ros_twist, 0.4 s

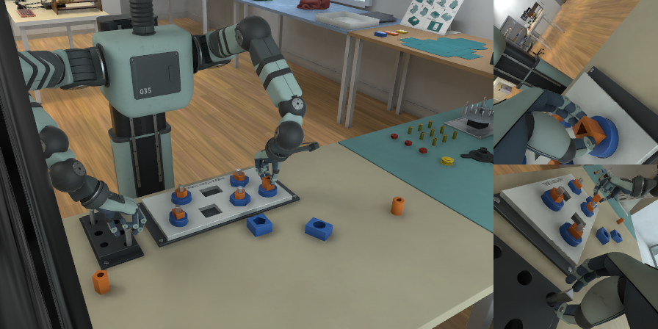R 491 -227 61, 0 0 -100, 13 99 0, 26, tips 13 20 104, 20 59 105, 5 58 105, -9 34 55. L 458 185 65, -1 1 -100, 100 3 -1, 21, tips 12 -23 104, 20 -56 106, 5 -56 105, -8 -36 47. Base. Camera 1344 -406 698, -75 44 -49, 50 87 1

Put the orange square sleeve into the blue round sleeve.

right_twist: {linear: {x: 0.000, y: 0.000, z: 0.000}, angular: {x: 0.00, y: 0.00, z: 0.00}}
right_gripper: {position: 0.026}
right_thumb: {thumb_x: 0.000, thumb_y: 0.000, thumb_z: 0.000}
right_index: {index_x: 0.000, index_y: 0.000, index_z: 0.000}
right_middle: {middle_x: 0.000, middle_y: 0.000, middle_z: 0.000}
right_ring: {ring_x: 0.000, ring_y: 0.000, ring_z: 0.000}
left_twist: {linear: {x: 0.000, y: 0.001, z: -0.031}, angular: {x: 0.00, y: 0.00, z: 0.00}}
left_gripper: {position: 0.006}
left_thumb: {thumb_x: 0.000, thumb_y: 0.013, thumb_z: 0.003}
left_index: {index_x: 0.003, index_y: -0.010, index_z: 0.003}
left_middle: {middle_x: 0.001, middle_y: -0.008, middle_z: 0.002}
left_ring: {ring_x: 0.000, ring_y: 0.002, ring_z: 0.003}
cmd_vel: {linear: {x: 0.000, y: 0.000}, angular: {z: 0.000}}
